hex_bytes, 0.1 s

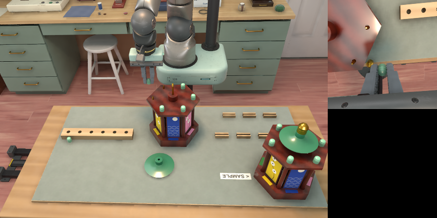R -81 617 834, -1 100 0, -100 -1 5, 15. Camera 820, -3 67 74, 100 4 0

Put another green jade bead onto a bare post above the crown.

8207587E4800800800FFF
